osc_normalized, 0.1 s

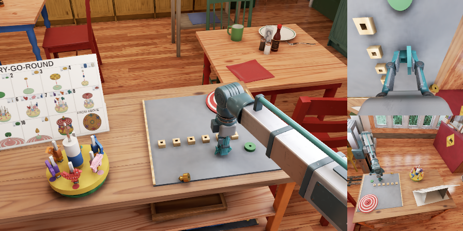R 229 -647 882, 0 0 -100, 2 100 0, 24. Base. Camera 526 73 1649, -13 -77 -63, -98 18 -1

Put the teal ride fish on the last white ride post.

[0.006, -0.001, 0.062, 0.000, 0.000, 0.014, 0.71, 0.000, 0.000, 0.000]
